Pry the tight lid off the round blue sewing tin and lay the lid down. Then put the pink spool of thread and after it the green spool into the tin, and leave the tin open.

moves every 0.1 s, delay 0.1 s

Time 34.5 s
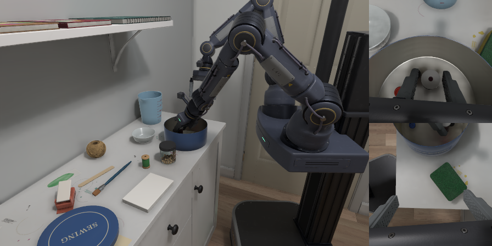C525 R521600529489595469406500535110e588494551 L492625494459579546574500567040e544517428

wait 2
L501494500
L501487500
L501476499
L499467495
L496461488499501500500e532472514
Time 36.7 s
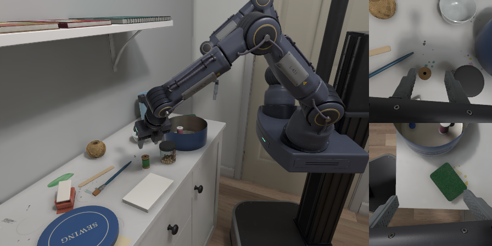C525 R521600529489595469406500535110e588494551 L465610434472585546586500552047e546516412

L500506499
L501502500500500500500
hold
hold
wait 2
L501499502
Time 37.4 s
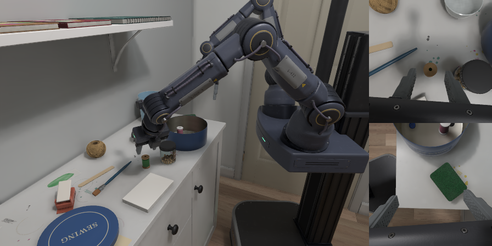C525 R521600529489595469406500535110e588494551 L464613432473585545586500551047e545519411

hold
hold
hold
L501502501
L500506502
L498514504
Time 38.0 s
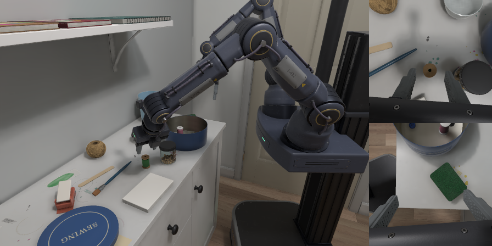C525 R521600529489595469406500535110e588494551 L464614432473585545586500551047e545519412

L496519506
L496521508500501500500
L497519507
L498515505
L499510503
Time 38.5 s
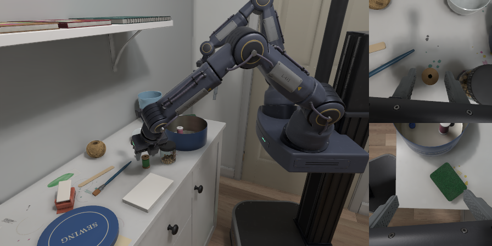C525 R521600529489595469406500535110e588494551 L462623436473585546587500550047e540525413

L500504501
hold
hold
hold
L501499500501500500460
L501499500501500500460
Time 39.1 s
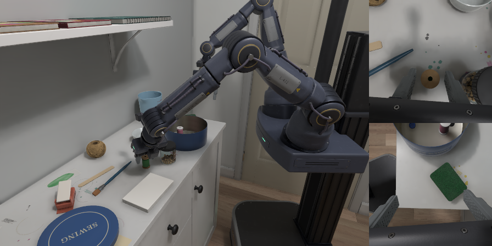C525 R521600529489595469406500535110e588494551 L462626436473585546586500550047e539527413

L500499500500500500460
L500499501500500500460
L501499501500500500471
hold
L501496500
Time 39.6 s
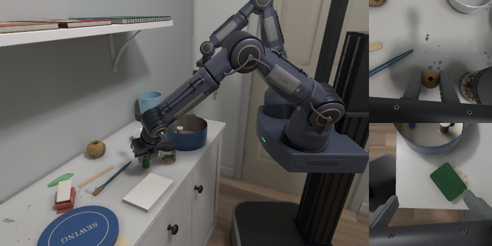C525 R521600529489595469406500535110e588494551 L462626437474585546586500550027e538527412

L501491500
L501481500
L501469499
L503460503
L508454510
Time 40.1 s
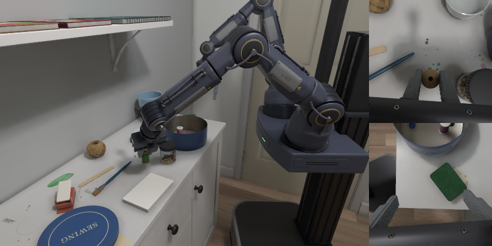C525 R521600529489595469406500535110e588494551 L462619436473585546586500550027e541523413

L516461521500499500500
L525474533
L531487542500499500500
L533492544500499500500
L533494544500499500500
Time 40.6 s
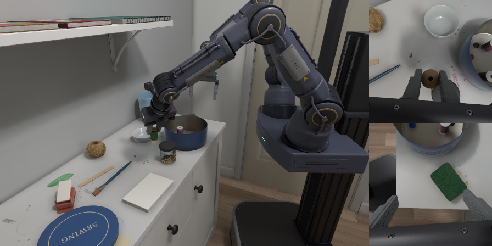C525 R521600529489595469406500535110e588494551 L472602449473585546586500552027e553509419

L532494543500499500500
L532494544500498500500
L533494544
L530495541500499500500
L526495536501499500500
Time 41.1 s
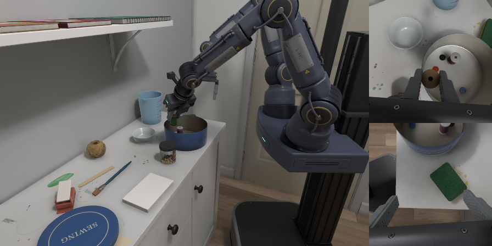C525 R521600529489595469406500535110e588494551 L489600473471585545584500554027e563500428

L521497527
L513500516
L506502507
L503502503
hold
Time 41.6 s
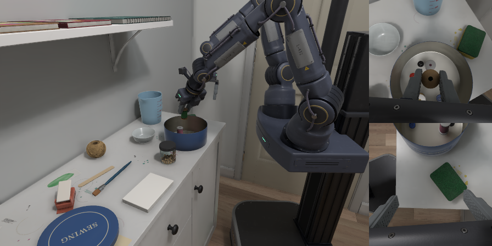C525 R521600529489595469406500535110e588494551 L498599485471584545584500555027e568497433

L501499499
hold
L501499499500499500500
L501500499
L501504500
L501511500
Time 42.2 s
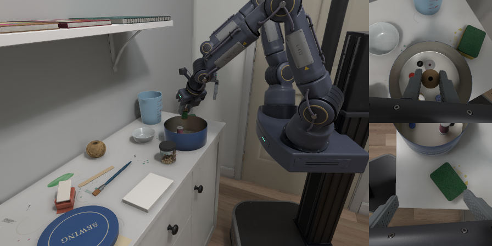C525 R521600529489595469406500535110e588494551 L498599485471584545583500555027e568497433

L501521499
L501530499500501500500
L501535499
L501535500
L501532500
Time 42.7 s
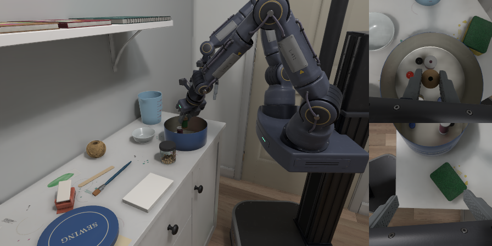C525 R521600529489595469406500535110e588494551 L498612485471585545584500555027e559503433

L501526499
L501518499
L501511499500500500514
L501505500
hold
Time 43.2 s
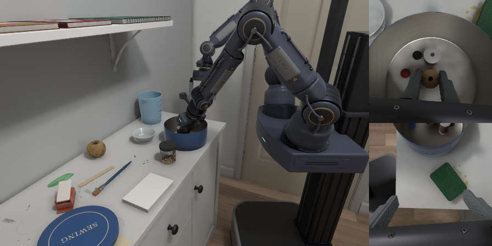C525 R521600529489595469406500535110e588494551 L498625485471585545584500555027e549511429

hold
hold
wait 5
L501500499
hold
hold
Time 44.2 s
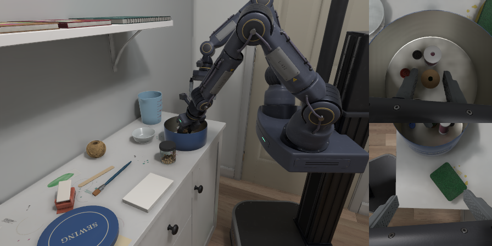C525 R521600529489595469406500535110e588494551 L498625485471585545584500555041e549511429

hold
L501494500
L501488500
L501478499
L502469498500500501504
L504459495
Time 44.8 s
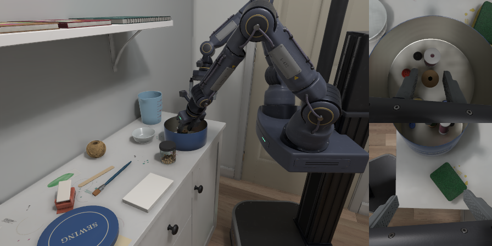C525 R521600529489595469406500535110e588494551 L498620485471585545584500555041e553508431

L507454491500500500512
L511454484
L516459477500500500512
L520466471
L523472467500500500508
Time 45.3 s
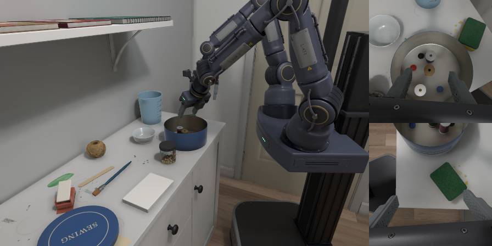C525 R521600529489595469406500535110e588494551 L503598478471584545584500555065e572495428

L522480468
L519487472500500499503
L514493480
L509495487499500500500
L504497495
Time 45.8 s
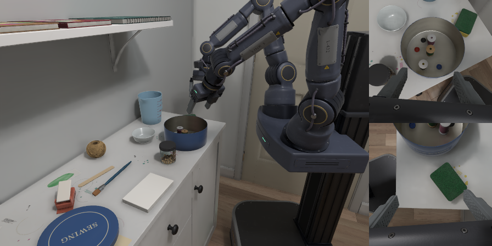C525 R521600529489595469406500535110e588494551 L513588463471584545584499555076e588490416

hold
hold
hold
hold
hold
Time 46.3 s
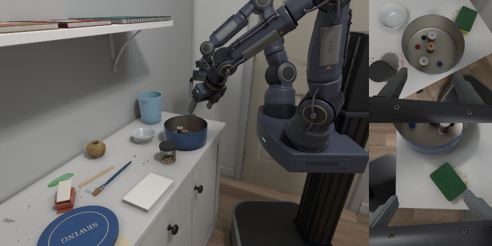C525 R521600529489595469406500535110e588494551 L513588462471585545584500555076e589490415

hold
hold
hold
hold
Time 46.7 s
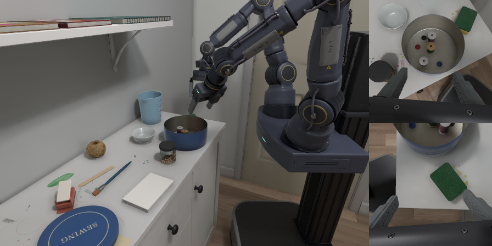C525 R521600529489595469406500535110e588494551 L513588462471585545584500555076e589490415

hold
hold
hold
hold
hold
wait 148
done
